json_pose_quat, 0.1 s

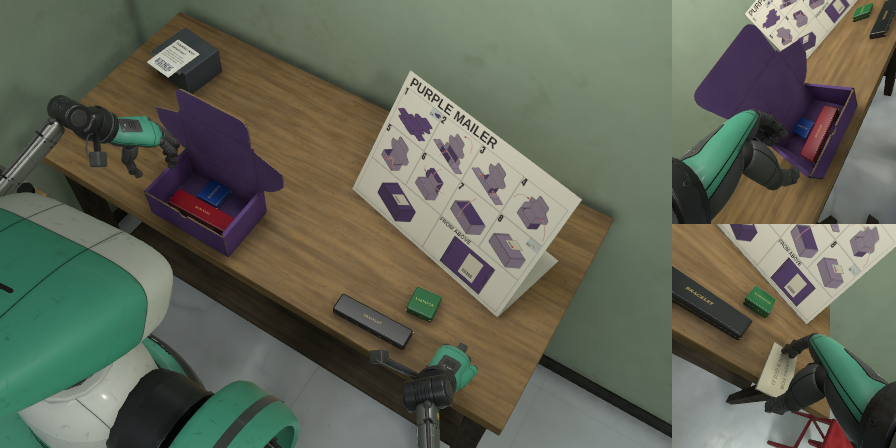R 425 -306 819, 1 -1 -100, 100 -1 1, 79, tips 14 3 126, 23 97 127, 6 97 124, -10 42 58, -22 41 53. L 446 374 953, 1 -1 -100, -85 53 -1, 50, tips 15 -14 124, 21 -80 125, 4 -80 125, -13 -80 122, -27 -82 109. Base. Camera -85 -418 2103, 45 30 -84, 55 -83 0
{"right": {"position": [0.425, -0.306, 0.819], "rotation": [0.006, 0.709, 0.705, 0.002], "gripper": 0.079, "thumb": [0.014, 0.003, 0.126], "index": [0.023, 0.097, 0.127], "middle": [0.006, 0.097, 0.124], "ring": [-0.010, 0.042, 0.058], "little": [-0.022, 0.041, 0.053]}, "left": {"position": [0.446, 0.374, 0.953], "rotation": [0.000, -0.486, 0.874, -0.005], "gripper": 0.050, "thumb": [0.015, -0.014, 0.124], "index": [0.021, -0.080, 0.125], "middle": [0.004, -0.080, 0.125], "ring": [-0.013, -0.080, 0.122], "little": [-0.027, -0.082, 0.109]}, "base": [0.000, 0.000, 0.000]}

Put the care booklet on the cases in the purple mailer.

{"right": {"position": [0.424, -0.306, 0.813], "rotation": [-0.002, 0.710, 0.704, -0.006], "gripper": 0.082, "thumb": [0.014, 0.002, 0.126], "index": [0.023, 0.099, 0.126], "middle": [0.006, 0.104, 0.125]}, "left": {"position": [0.447, 0.373, 0.952], "gripper": 0.051, "thumb": [0.015, -0.015, 0.124], "ring": [-0.013, -0.081, 0.122]}}
